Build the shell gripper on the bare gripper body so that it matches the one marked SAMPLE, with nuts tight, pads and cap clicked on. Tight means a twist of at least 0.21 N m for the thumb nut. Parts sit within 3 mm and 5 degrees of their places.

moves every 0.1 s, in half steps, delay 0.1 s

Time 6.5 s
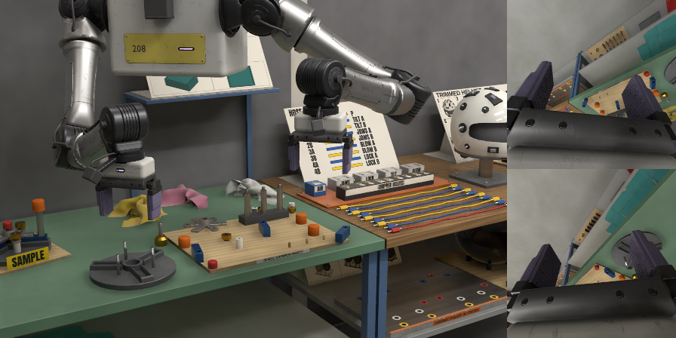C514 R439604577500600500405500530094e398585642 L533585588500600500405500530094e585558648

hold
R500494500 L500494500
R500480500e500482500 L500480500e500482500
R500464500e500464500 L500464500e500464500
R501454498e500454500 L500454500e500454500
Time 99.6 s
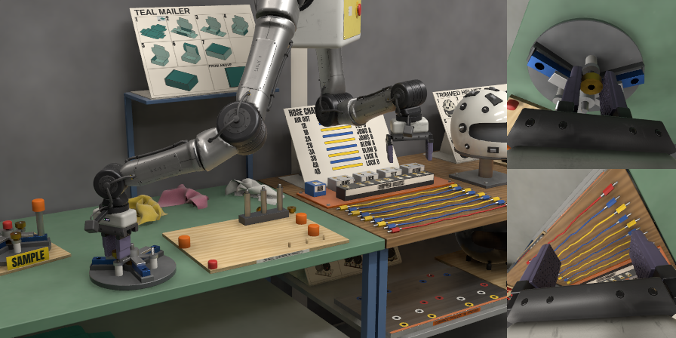C514 R606614721505600503400505504094e561589787 L417650641500600499413500549027e493574641

hold
hold
L501502503500544500500
L501502503500586500500
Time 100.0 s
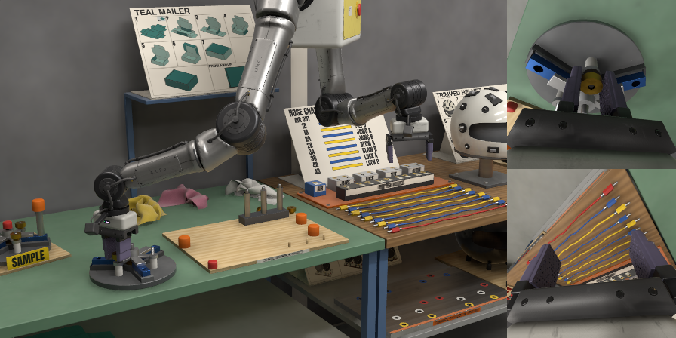C514 R606614721505600503400505504094e561589787 L417651641500600499415500552027e493574642

L501502503501604498500
L501502503501606498500
L501502503500608500500
L502502501500608500500
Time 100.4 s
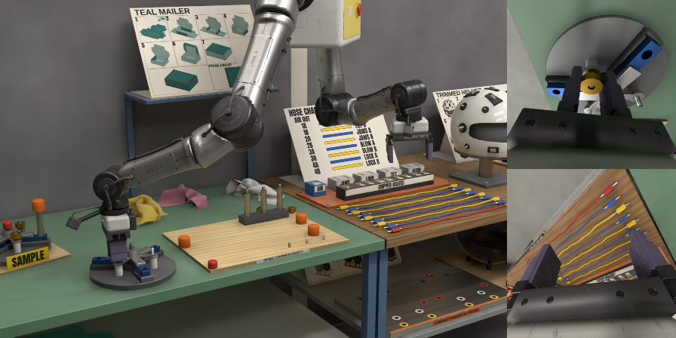C514 R606614721505600503400505504094e561589787 L417651641500600500474500597027e491570637

L502500501500606500500
L502500501500606500500
L502500501498606499500
L502500501498606499500
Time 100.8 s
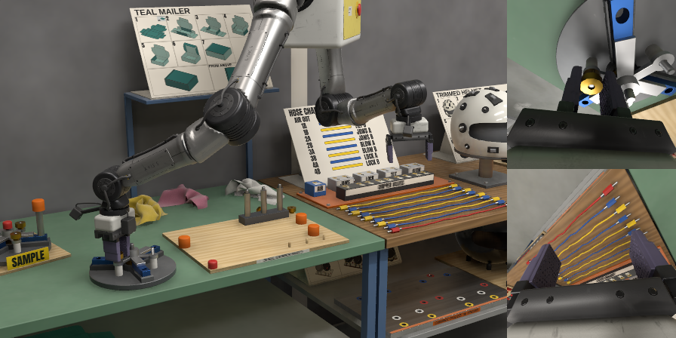C514 R606614721505600503400505504094e561589787 L417651641500600500550500587027e488566632

L502500501498606499500
L502500501500606500500
L502500501500606500500
L502500501498606499500
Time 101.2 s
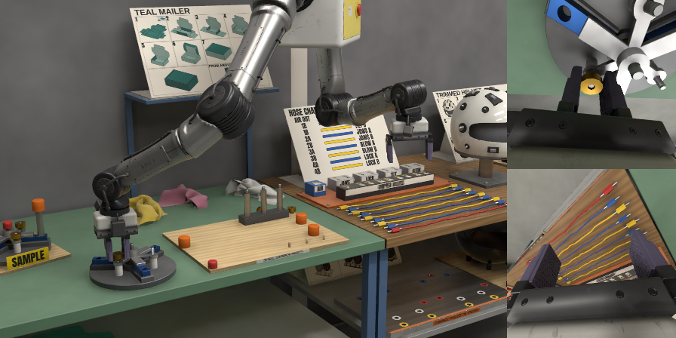C514 R606614721505600503400505504094e561589787 L417651641500600500596500527027e485561628

L500500500498608499500
L500500500498606499500
L500500500500606500500
L500500500498606499500
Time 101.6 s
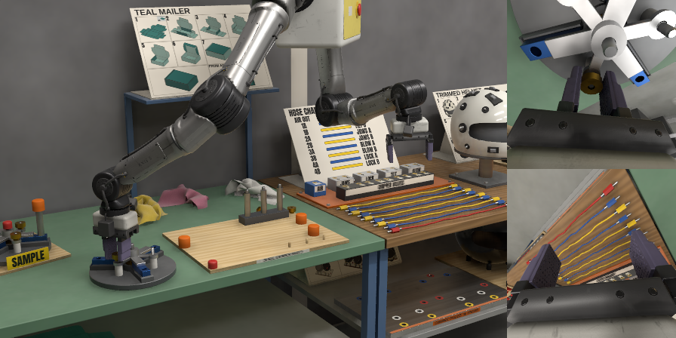C514 R606614721505600503400505504094e561589787 L417651641500600500588500452027e482558626

L500500500498606499500
L500500500499606497500
L499500502499606497500
L499500502500600500514
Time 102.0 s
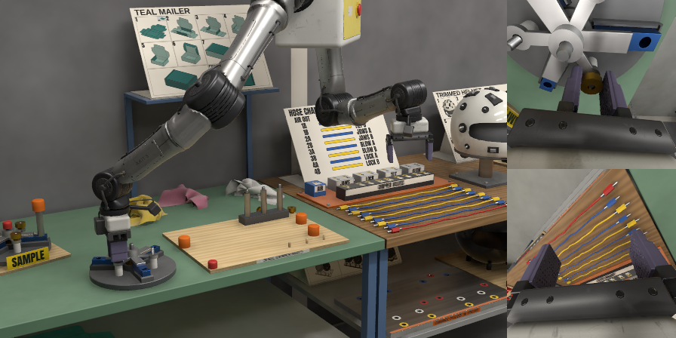C514 R606614721505600503400505504094e561589787 L417651641500600500528500404027e480555625

L499500502500564500507
L499500502500524500500
hold
hold
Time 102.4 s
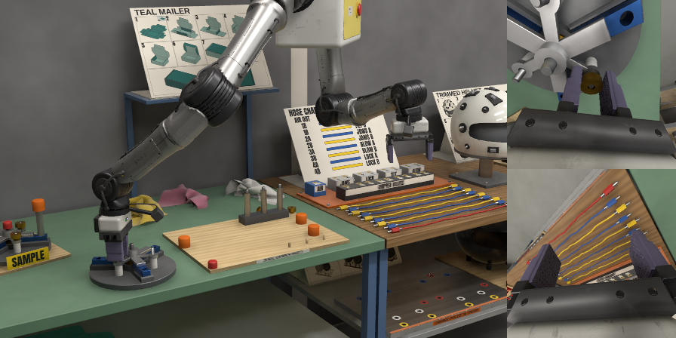C514 R606614721505600503400505504094e561589787 L417651641500600500490500401029e478553624

hold
L501500498500492500500
L501500498500454500500
L500500500500412500500
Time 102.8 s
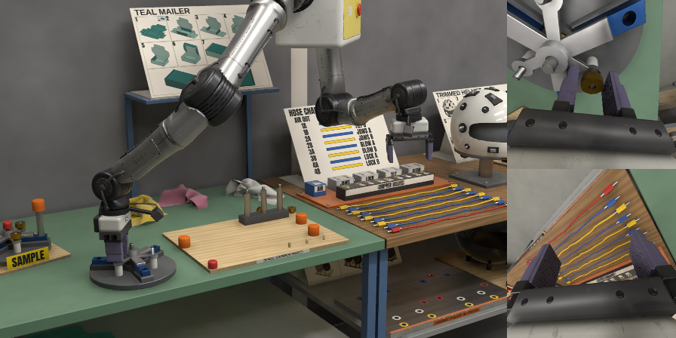C514 R606614721505600503400505504094e561589787 L417651641500600500496500400034e478553624

L500500500500392500500
L500500500500388500500
L502500501500388500500
L500500500500388500500
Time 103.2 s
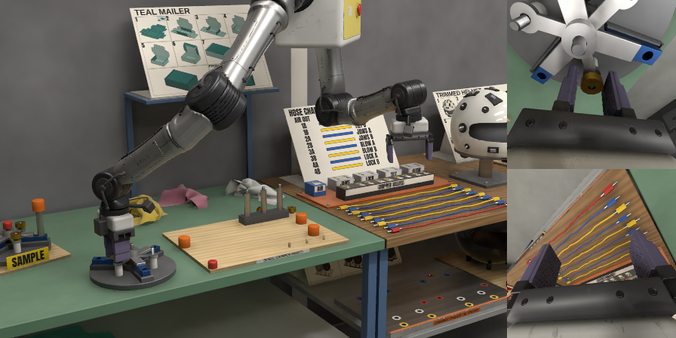C514 R606614721505600503400505504094e561589787 L417651641500600500567500426034e480556625

L500502500500388500500
L500502500500388500500
L500500500500388500500
L500500500500388500500
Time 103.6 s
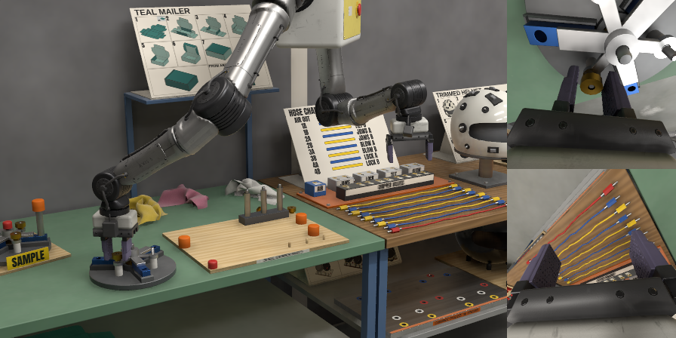C514 R606614721505600503400505504094e561589787 L417652641500600500600500499034e483559627

L500500500500388500500
L500500500500388500500
L500500500500388500500
L500500500500388500500
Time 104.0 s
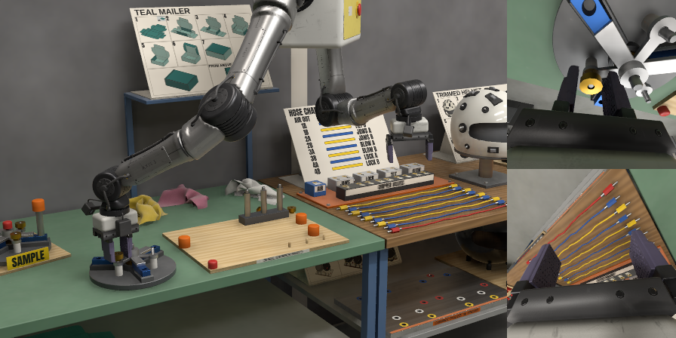C514 R606614721505600503400505504094e561589787 L417651641500600500569500573034e486563629

L502500501500388500500
L500500500500388500500
L500500500500388500500
L500502500500388500500
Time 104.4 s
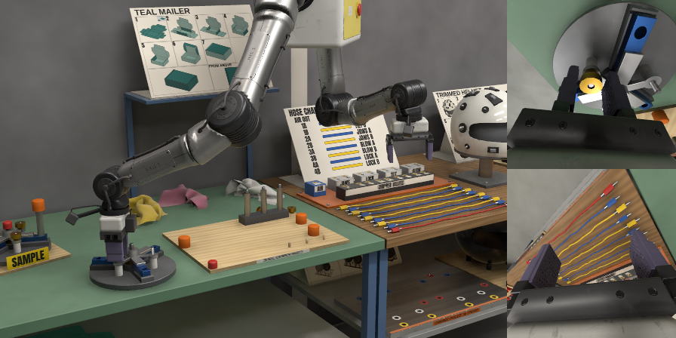C514 R606614721505600503400505504094e561589787 L417651641500600500494500600034e489567633

L499500502500388500500
L500500500498388499500
L500500500498388499500
L500500500500388500500
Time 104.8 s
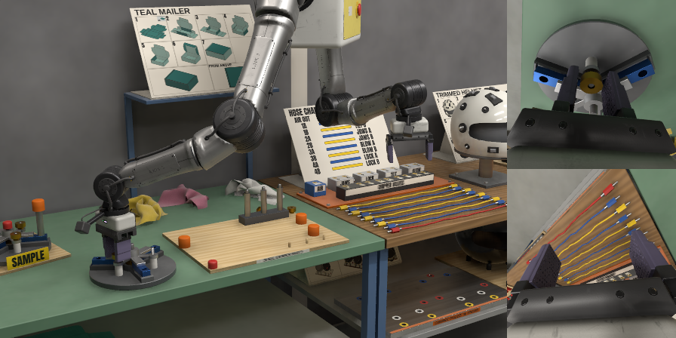C514 R606614721505600503400505504094e561589787 L417651641500600500423500563034e492572639

L500500500499388502500
L500500500499388502500
L499500502500388500500
L499500502500388500500
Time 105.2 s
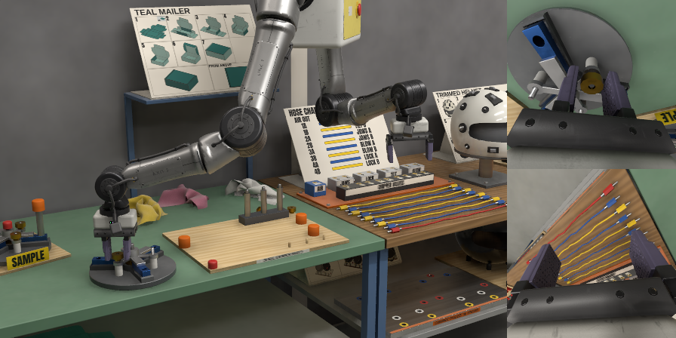C514 R606614721505600503400505504094e561589787 L417651641500600500401500486034e494577647

L499500502500388500500
L502502501500396500500
L500502500498434499500
L500500500
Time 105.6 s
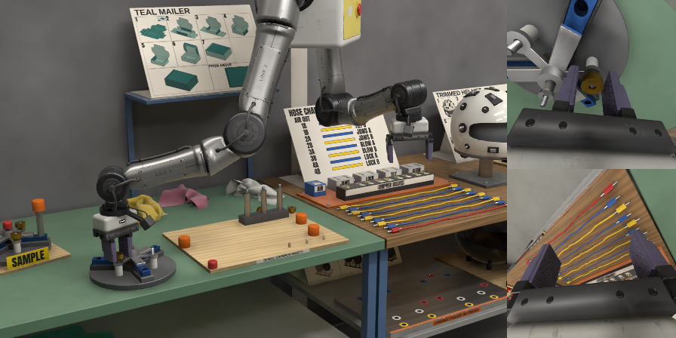C514 R606614721505600503400505504094e561589787 L417652641500600501438501421034e494581657

hold
L501500498499500502486
hold
hold
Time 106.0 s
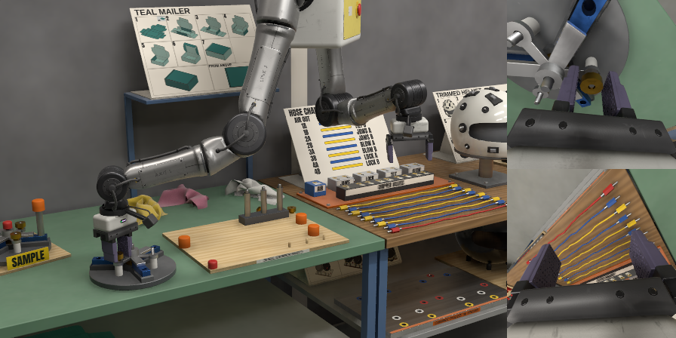C514 R606614721505600503400505504094e561589787 L417651641500600500442500418034e494582658

L499500502
hold
hold
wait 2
L499500502501546498490
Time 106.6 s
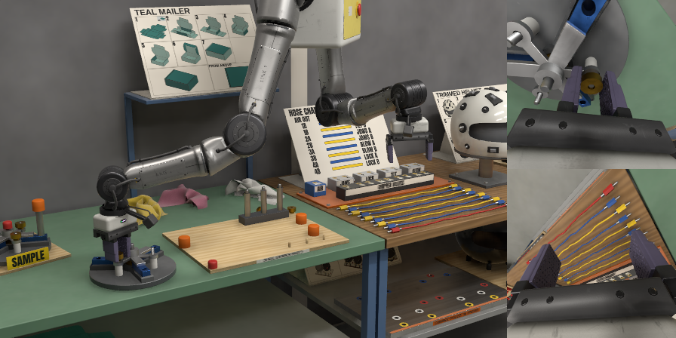C514 R606614721505600503400505504094e561589787 L417651641500600499442499418027e494582658

L499500502501592498500
L499500502500612500500e503480450
L501500503500612500500
L501500503501612498500
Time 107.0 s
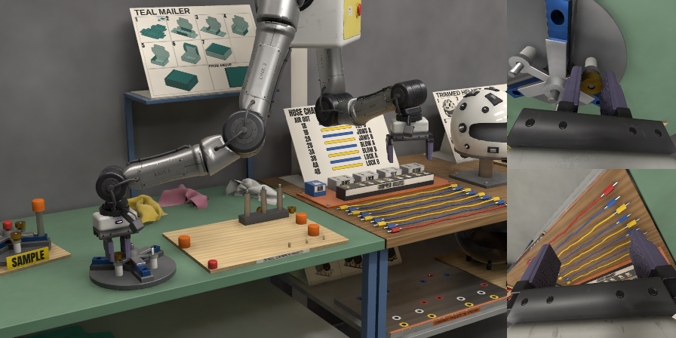C514 R606614721505600503400505504094e561588787 L417651641500600499409500459027e494579652

L501500503501612498500
L501500503500612500500
L501500503500612500500
L501500503501612498500
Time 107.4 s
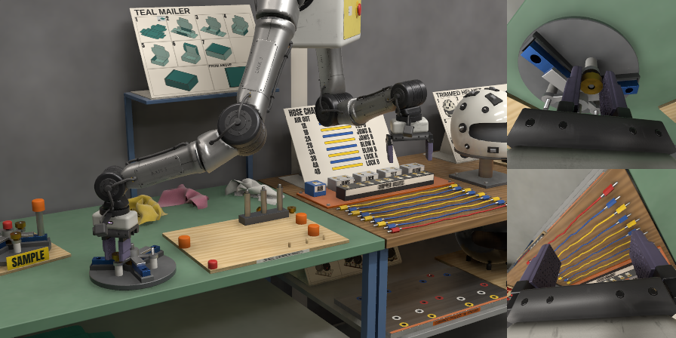C514 R606614721505600503400505504094e561588787 L417652641499600500408500539027e493575643

L501500503499612497500
L501500503498612499500
L501500503498612499500
L501500503498612499500
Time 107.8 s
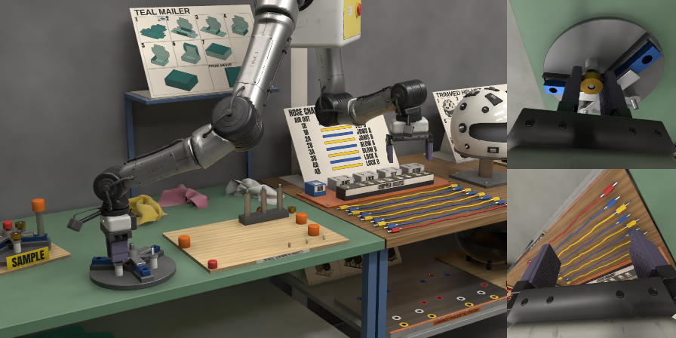C514 R606614721505600503400505504094e561588787 L417652641500600500466500594027e491570636

L502500501498612499500
L502500501498612499500
L502500501498612499500
L502498501498612499500
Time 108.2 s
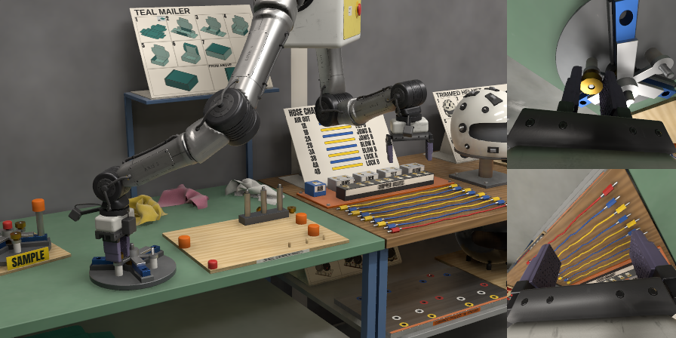C514 R606614721505600503400505504094e561588787 L417652641500600500545500589027e488565631

L502498501498612499500
L502498501498612499500
L502498501500612500500
L502498501500612500500
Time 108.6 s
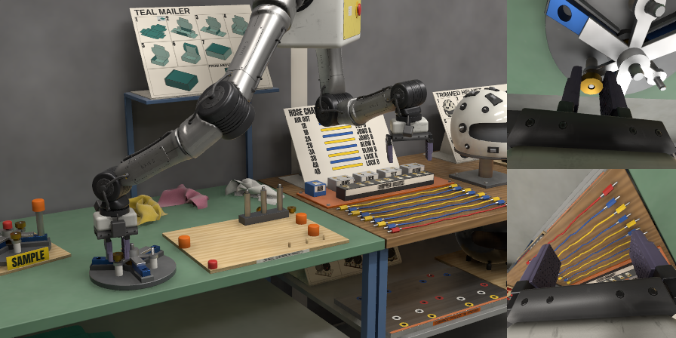C514 R606614721505600503400505504094e561588787 L417652641500600500596500528027e485561628

L502498501500614500500
L500498500500614500500
L500498500498612499500
L500498500498612499500
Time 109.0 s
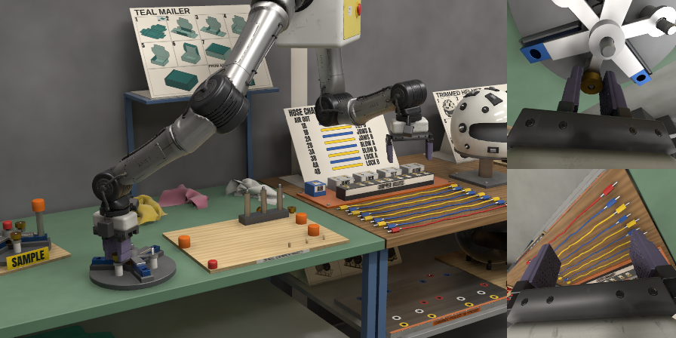C514 R606614721505600503400505504094e561588787 L417652641500600500585500448027e482557626

L499498502500612500500
L499498502500612500500
L499498502500604500514
L499498502500566500507
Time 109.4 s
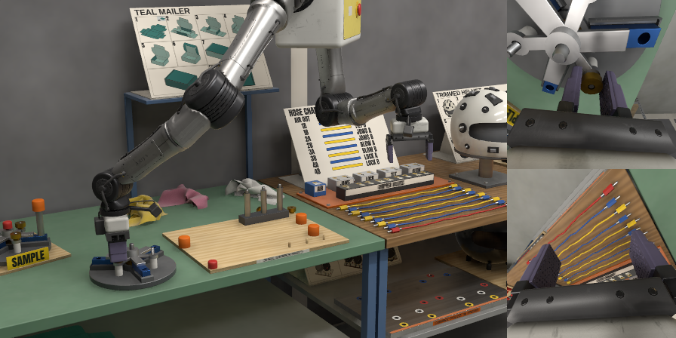C514 R606614721505600503400505504094e561588787 L417652641500600500520500402027e479554625

L499498502500526500500
hold
hold
hold
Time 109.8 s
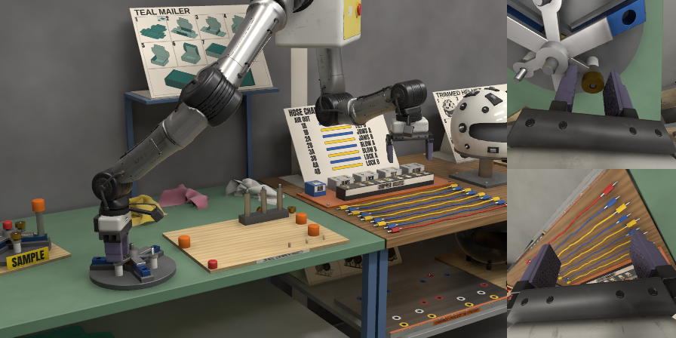C514 R606614721505600503400505504094e561588787 L417651641500600500490500401037e478553625

L501500498498492499500
L501500498500454500500
L502500501500412500500
L502500501500392500500
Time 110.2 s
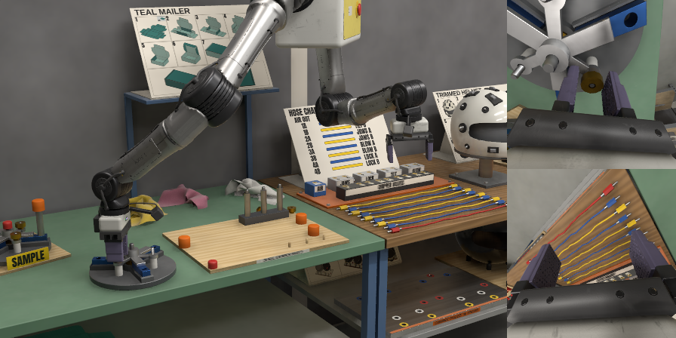C514 R606614721505600503400505504094e561588787 L417651641500600500504500400034e478554625

L499500502500388500500
L500502500500388500500
L501500498500388500500
L500500500500388500500
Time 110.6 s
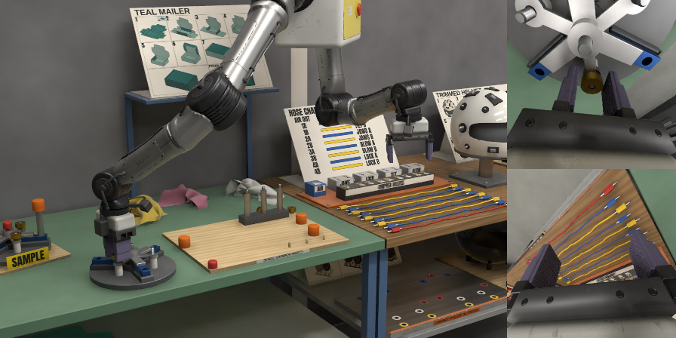C514 R606614721505600503400505504094e561588787 L417651641500600500575500434034e481556626

L500500500500388500500
L500500500500388500500
L500500500500388500500
L499500502500388500500
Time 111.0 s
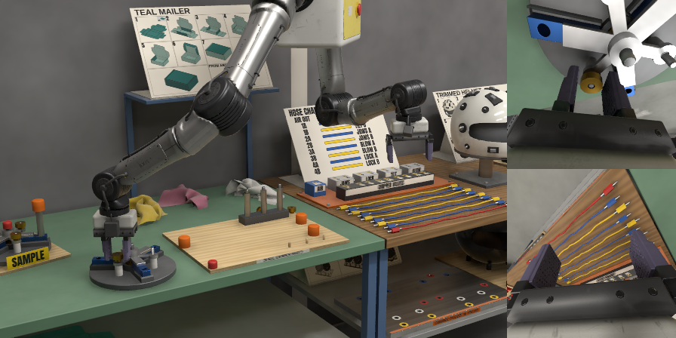C514 R606614721505600503400505504094e561588787 L417651641500600500600500509034e484560627

L500500500498388499500
L500502500498388499500
L500500500499388502500
L502500501499388502500
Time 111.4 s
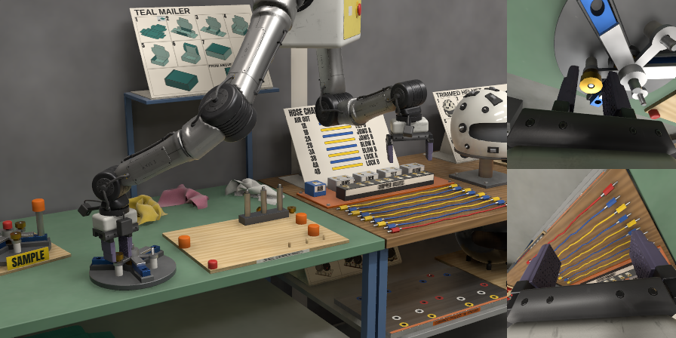C514 R606614721505600503400505504094e561588787 L417651641500600500561500579034e486564630

L500500500500388500500
L499500502500388500500
L500500500500388500500
L501502498500388500500
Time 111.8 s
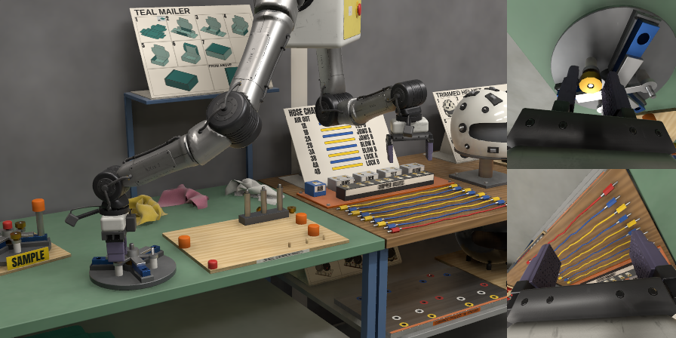C514 R606614721505600503400505504094e561588787 L417651641500600500483500599034e490568635

L500500500500388500500
L499500502499390502500
L499500502499388502500
L500500500500388500500
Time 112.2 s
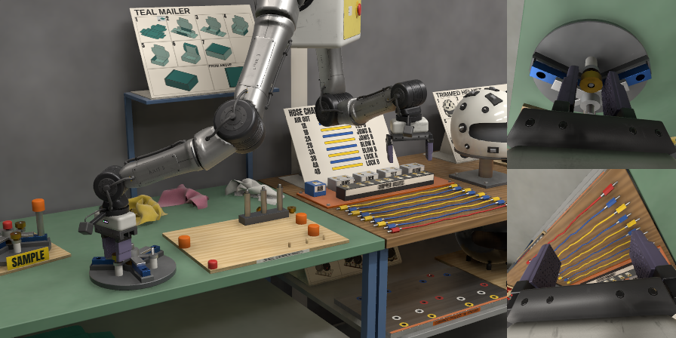C514 R606614721505600503400505504094e561588787 L417651641500600500416500555034e492573641

L500500500500388500500
L500500500500388500500
L500500500500388500500
L500500500500388500500
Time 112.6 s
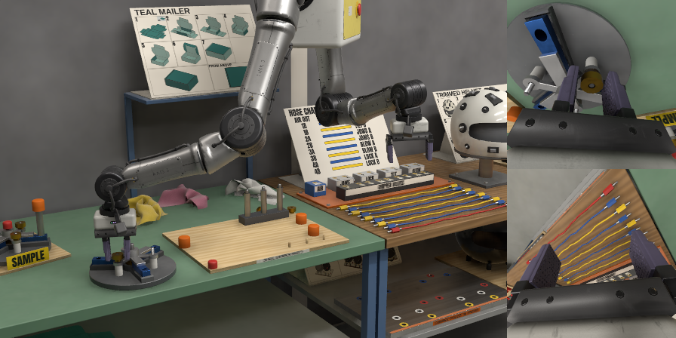C514 R606614721505600503400505504094e561588787 L417651641500600500403500476034e494578649

L500502500498396499500
L499502502498434499500
L499500502
L501498498499496502500
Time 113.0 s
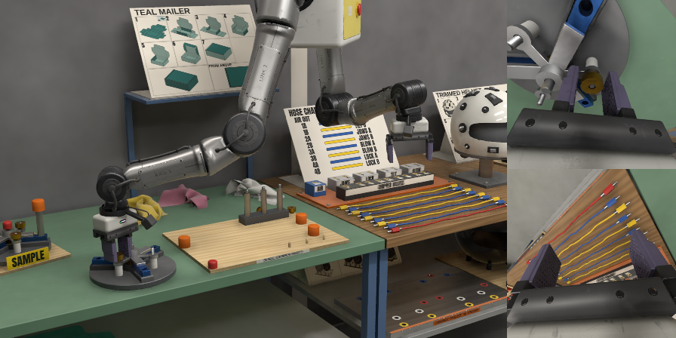C514 R606614722505600503400505504094e561588787 L417652641500600500440501420034e493581658

L503500499499500502486
hold
hold
hold
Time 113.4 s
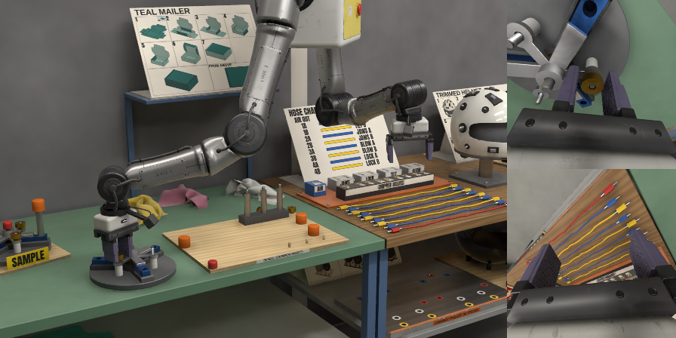C514 R606614721505600503400505504094e561588787 L417652641500600500442500418034e494582658

hold
hold
hold
hold
L499500502501546498490e500490474
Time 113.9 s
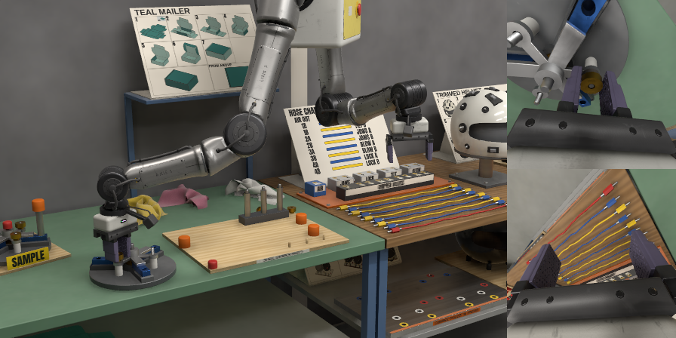C514 R606614721505600503400505504094e561588787 L417651641499600499442499419027e494582658

L499500502501592498500
L499500502501612498500
L501500503500612500500
L501500503500612500500
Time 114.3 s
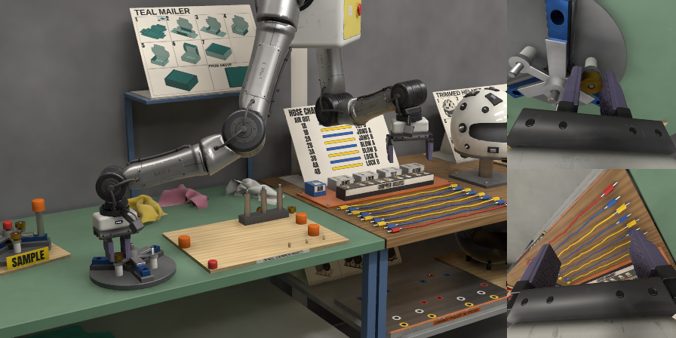C514 R606614721505600503400505504094e561588787 L417652641500600500409500459027e494579651

L501500503501612498500
L501500503501612498500
L501500503500612500500
L501500503498612499500
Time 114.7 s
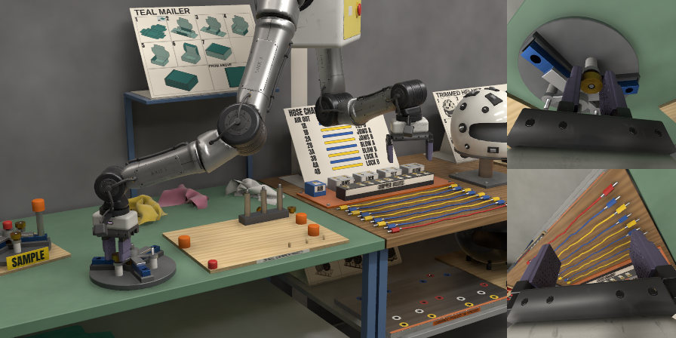C514 R606614721505600503400505504094e561588787 L417652641500600500408500539027e493575643

L501500503498612499500
L501500503498612499500
L501500503499612497500
L501498503499612497500
